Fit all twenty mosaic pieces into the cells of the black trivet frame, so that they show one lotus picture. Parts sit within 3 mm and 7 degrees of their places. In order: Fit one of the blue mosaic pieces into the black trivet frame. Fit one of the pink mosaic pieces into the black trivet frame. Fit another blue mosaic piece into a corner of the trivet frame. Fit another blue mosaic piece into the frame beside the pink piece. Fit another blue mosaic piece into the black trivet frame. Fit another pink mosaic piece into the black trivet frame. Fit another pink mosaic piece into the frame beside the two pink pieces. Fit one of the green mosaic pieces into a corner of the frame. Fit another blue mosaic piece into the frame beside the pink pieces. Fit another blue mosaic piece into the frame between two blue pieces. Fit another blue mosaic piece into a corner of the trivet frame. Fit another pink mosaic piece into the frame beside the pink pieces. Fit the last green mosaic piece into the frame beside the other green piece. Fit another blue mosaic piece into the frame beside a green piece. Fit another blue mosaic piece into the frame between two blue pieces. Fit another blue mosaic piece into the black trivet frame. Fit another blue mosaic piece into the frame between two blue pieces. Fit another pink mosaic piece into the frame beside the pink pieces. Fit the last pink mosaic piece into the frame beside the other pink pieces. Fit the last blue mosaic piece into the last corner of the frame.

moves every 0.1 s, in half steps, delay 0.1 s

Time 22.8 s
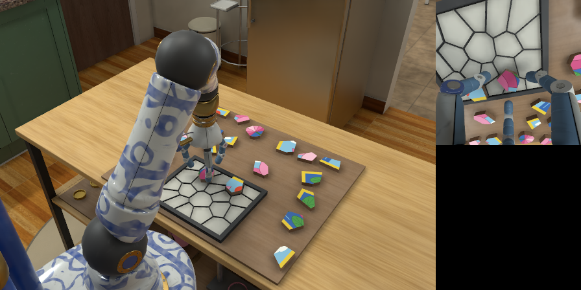C539 R488688466499600500483499599069t500457647i537521647m464521647e485577406

hold
hold
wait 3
R499512504501502498500t500505500i495497500m504497500
R498520506
R498524506t500506500m504497500
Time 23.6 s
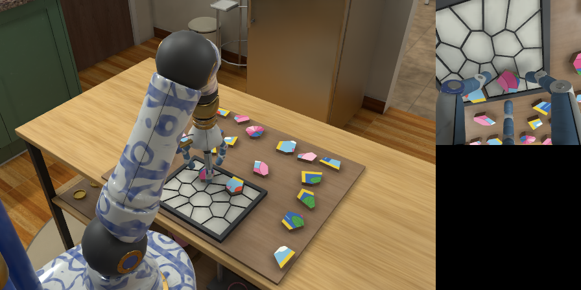C539 R488690466500600501484499599062t500461647i534520647m466520647e485577407

R499522504t500506500i495497500m505497500
R499518504t500506500i495497500m505497500
Rt500506500i495497500m505497500
R501506506t500506500i495497500m505497500
Rt500506500i495497500m505497500
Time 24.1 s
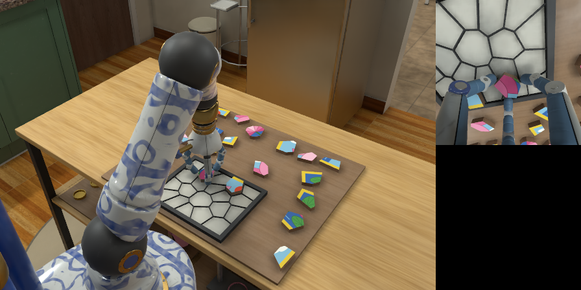C539 R488693466500600501484499599046t500469647i527516647m472516647e485578409

Rt500506500i495497500m505497500
R499504504t500501500i495497500m501500500
Rt500504498i495497498m505497498
Rt500507497i491495496m509494496
Rt500508497i492495496
hold
R499500504
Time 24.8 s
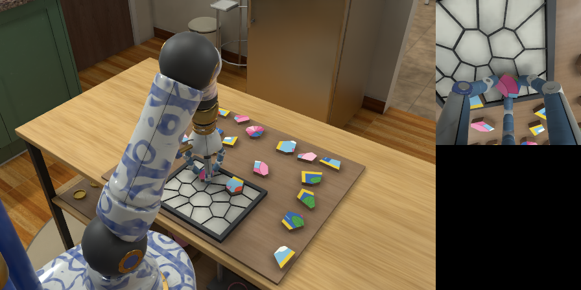C539 R488693466500600501484499599041t500472647i524514647m475515647e485578409

R499488504i492495497
R498472503500498500500t500508497i490495496m510494496
R494468498500490500500t500509497i489494496m511493496
R488472493500478500500t500510497m512493496
R481482485500462500500
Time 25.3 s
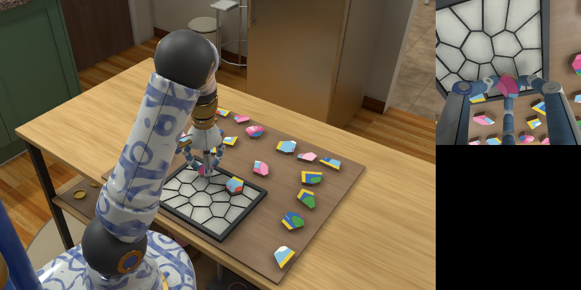C539 R487687465500600502479499598040t500472647i524514647m475515647e483575405

R473492479499448502500
R465498473499438502500e491478448
R462504471500434500500e491478448
R465514473500438500500
R471522478497446500500
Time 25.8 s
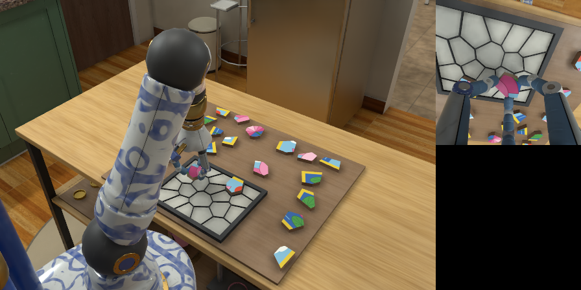C539 R478686457500600502430498571040t500473647i524514647m475515647e482572398

R480524487499462502500
R486520495499478502500
Rt500508497i490495496m510493496
R498506506500498500500t500506498i492496497m508494497
R499504504
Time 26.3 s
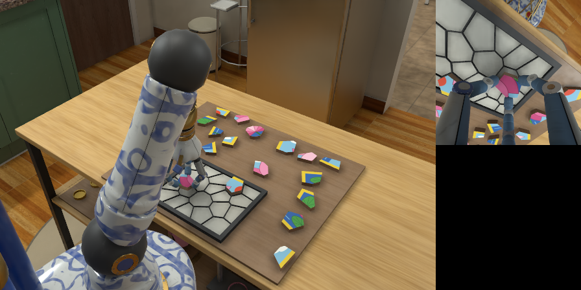C539 R475689454499600501418499557040t500473647i524514647m475515647e483573399

hold
hold
hold
hold
R501512506500498500500
R502520504501498498500
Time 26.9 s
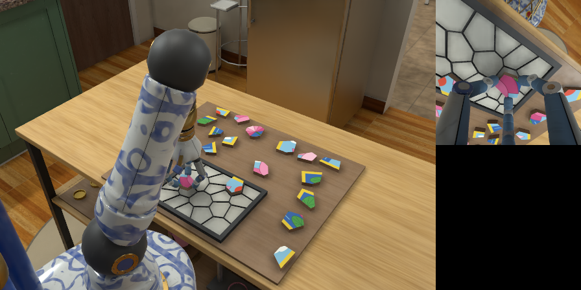C539 R475689454499600502417499556041t500472647i524514647m474515647e483573399

R500524503
R499524504
R498520506
R499516504
R499510504
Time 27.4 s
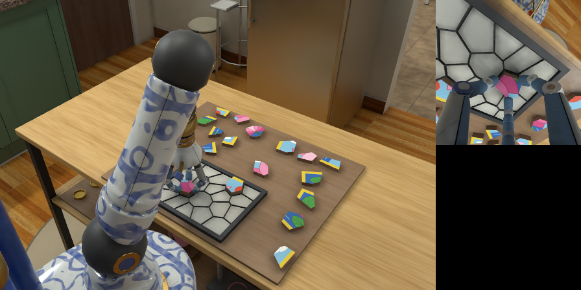C539 R475694454500600502417499556041t500472647i524514647m474515647e484574402

hold
hold
R499506504t500505499i494497498m506495498
Rt500502499i498499499m502498499
Rt500499500i501500500m500501500
R499502504t500499500i501501500m499501500
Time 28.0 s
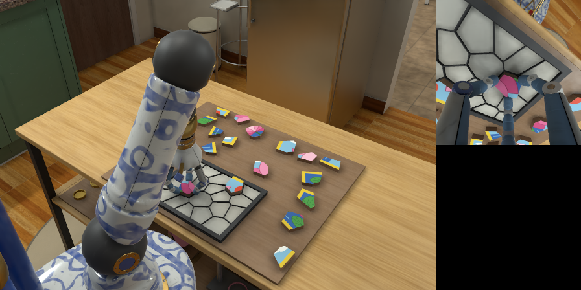C539 R475694454500600502417499556042t500472647i524515647m474515647e484574402

R499488504t500498500i502501500m499501500
R501474508t500498500i502501500m498501500
R507470523500496500500t500494500i505503500m495503500
R519474542500490500500t500492500i507504500m494504500
R534486568497484500500m495503500
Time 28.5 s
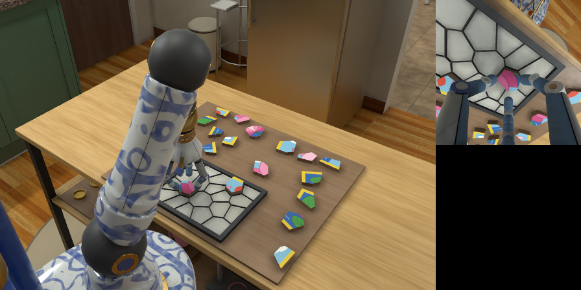C539 R477688456500600502416499555051t500467647i528517647m470517647e484573400

R547498591497478500500
R558506612498474499500
R562506620500472500500
R565504627500470500500
R564506624498472499500
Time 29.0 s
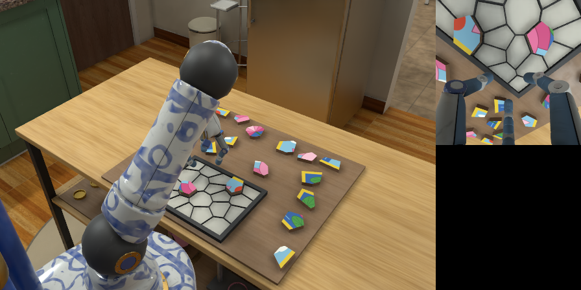C539 R490687481499600500406499535061t500462647i533519647m467520647e497590416

R557514614500474497500
R547522596501478498500
R534522568501484498500
R521518546501490498500
R509512524
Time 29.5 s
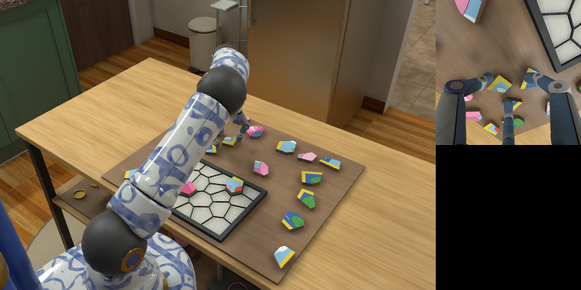C539 R503690504499600499401499517061t500462647i533519647m467520647e498608432

hold
hold
hold
hold
hold
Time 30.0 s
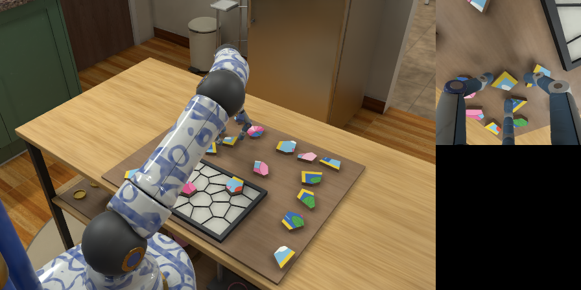C539 R503691506500600499401500516061t500462647i533519647m467520647e498609432

hold
hold
hold
R501502508
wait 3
R504510505502502501500t500506500i495497500m505497500
R507518508
R507522508t500506500m505497500
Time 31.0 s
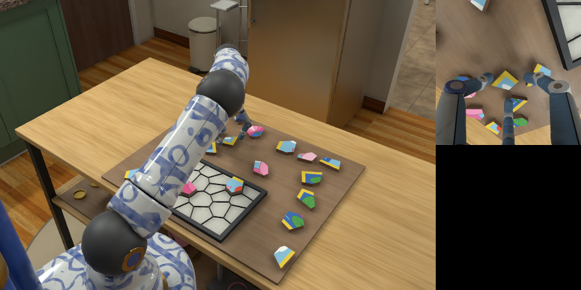C539 R504692506499600500401499517053t500466647i530518647m470518647e498609432

R504520505t500506500i495497500m505497500
R502516504t500506500i495497500m505497500e522486471
R501512506t500506500i495497500m505497500
Rt500506500i495497500m505497500
Rt500506500i495497500m505497500
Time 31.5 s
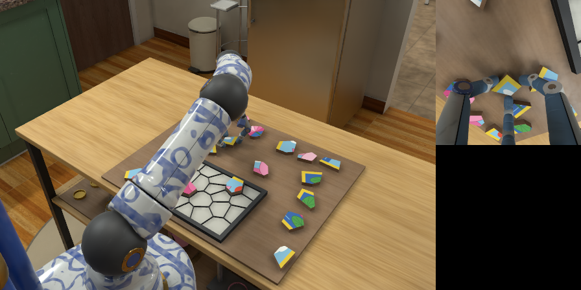C539 R504695506499600500401499517039t500474647i524514647m476514647e500611432

R501502506502500501500t500506500i495497500m505497500
Rt500502499i498498499m503498499
R501504506500500500500t500505498i494496497m507495497
Rt500508496i489494495m511493494
Rt500510496i488493495m512493494
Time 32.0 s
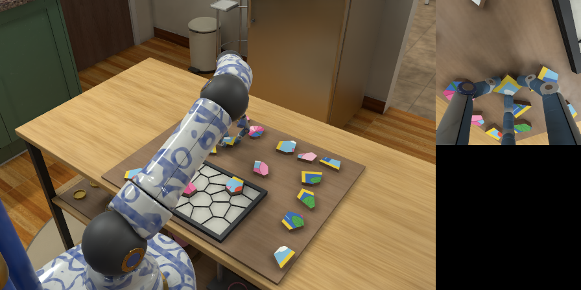C539 R504695506499600501401499517033t500477647i522512647m478513647e500611432

hold
R501500506
R501486506i488494495
R502472504500502500500
R499468502500514500500
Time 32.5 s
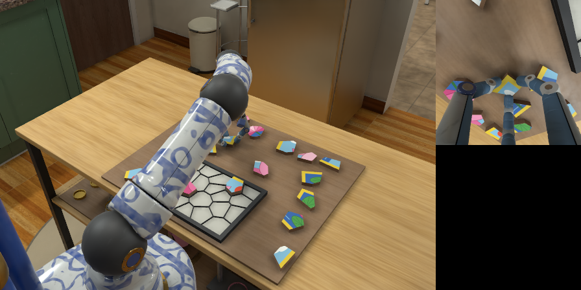C539 R504692506499600501401499517032t500477647i521512647m479513647e499610432

R494472498500528500500
R489480492499548502500
R485486486497566500500
R480494483497582500500
R479500481499590502500
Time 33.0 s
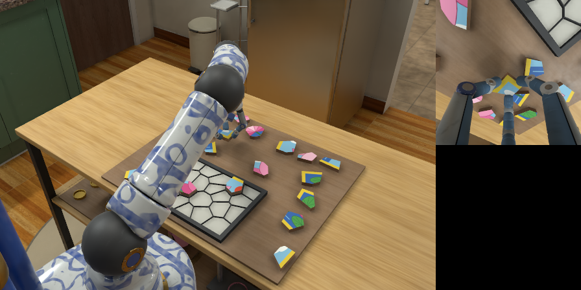C539 R502686503499600500416499554032t500477647i521512647m479513647e496602429

R479502479499592502500
R479502479499594502500e487448460
R477502480499594502500e487450460
R480502480499594502500
R479502479499594502500
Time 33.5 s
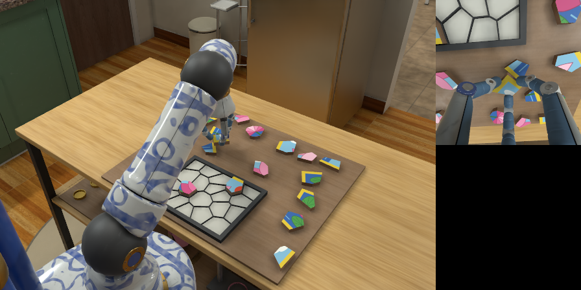C539 R495686496498600501485499599032t500477647i521512647m479513647e490593425

R479502479499594502500
R479502479500594503500i488495495m510493495
R479502479500594503500
R477502477500594503500
R476502479500594503500
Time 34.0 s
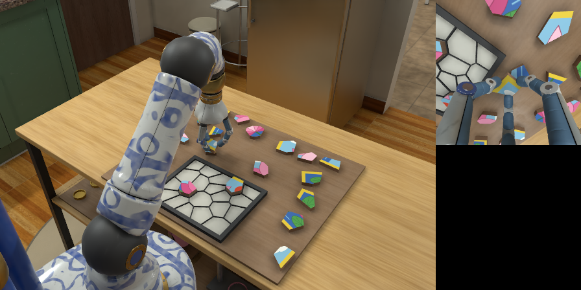C539 R490686489497600503565500576032t500477647i521512646m478512647e481584422

R477502480500594503500
R479502479500592503500
R477502477500592503500
R476502479502592501500
R479506481502582501500
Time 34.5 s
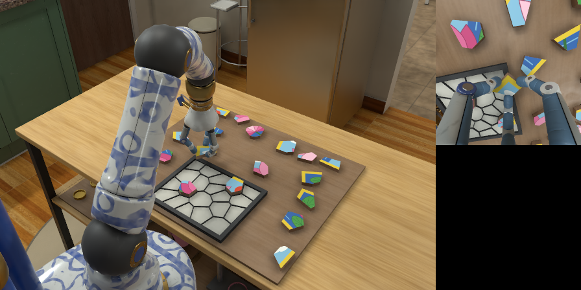C539 R483686482498600506600502493032t500478647i521513646m478512647e471578418

R484508485502568501500
R489508492500548500500e491478468
R492508497500530500500e498484473
R496506502500514500500
Rm512494495
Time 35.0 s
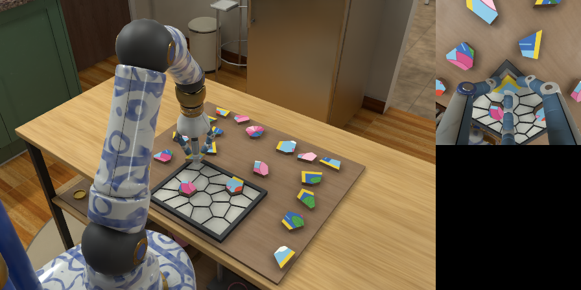C539 R480688479500600507589503455032t500478647i521513646m478512647e467576416

hold
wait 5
R500504503
hold
hold
hold
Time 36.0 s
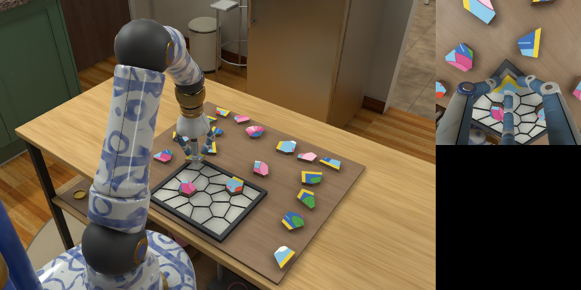C539 R480688479501600507589503455032t500478647i521513646m478513647e467576416

R496510505496500502500
R495520506493500502500
R497526508
R500524507
R500520503
R501516506t500507497i492494496m509494496
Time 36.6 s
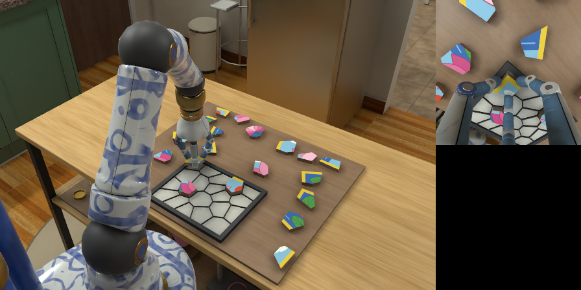C539 R480692479499600504589502455017t500484645i514509644m485509644e468579420

Rt500503499i497497499m504497499
Rt500502500i498498500
R500504503t500502500i498499500m502499500
Rt500502500i498499500m502499500
Rt500502500i498499500m502499500
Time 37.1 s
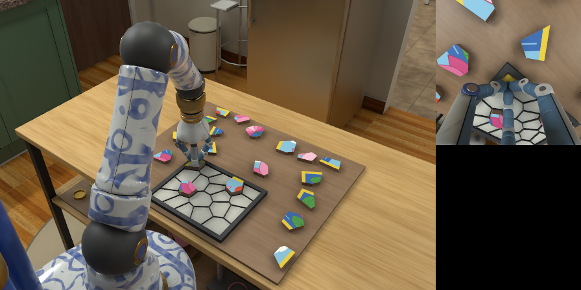C539 R480693479499600504589502455004t500489643i508505642m492505642e468579421

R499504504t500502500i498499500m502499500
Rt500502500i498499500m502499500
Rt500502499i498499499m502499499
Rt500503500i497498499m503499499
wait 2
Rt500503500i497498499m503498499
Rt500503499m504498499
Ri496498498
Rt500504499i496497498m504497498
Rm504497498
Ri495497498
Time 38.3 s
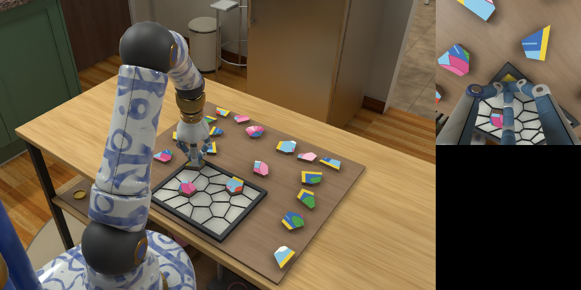C539 R479693479499600504589502455000t500493644i506504643m494504643e468579420

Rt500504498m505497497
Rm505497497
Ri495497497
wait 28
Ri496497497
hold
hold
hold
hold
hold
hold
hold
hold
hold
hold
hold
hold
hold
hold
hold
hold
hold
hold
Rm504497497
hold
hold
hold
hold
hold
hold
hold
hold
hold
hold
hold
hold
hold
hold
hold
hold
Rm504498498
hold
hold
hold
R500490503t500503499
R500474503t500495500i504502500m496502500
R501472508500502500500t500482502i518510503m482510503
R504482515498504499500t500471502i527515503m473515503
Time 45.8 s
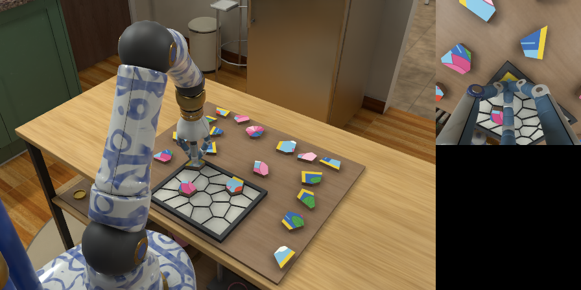C539 R480689479500600504589502455003t500490644i508505643m492505643e467577418

R509494524498506499500t500475502i524514503m476514503
R513500530497510500500t500484500
R517502533497512500500
R518504536497512500500t500498500i502501500m498501500
R517504538498512499500
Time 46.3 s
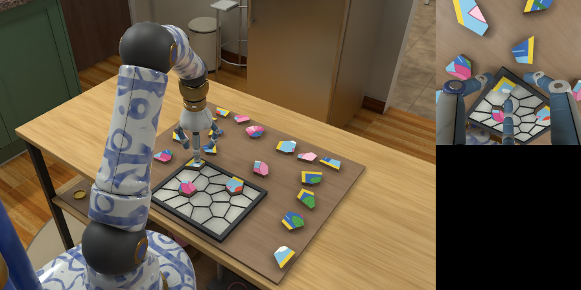C539 R483687485500600502585501448063t500461646i534520647m466520647e468581423

R517504540498514499500
R518502539498514499500
R518504539500512500500
R516514535500510500500
R513524530498510499500
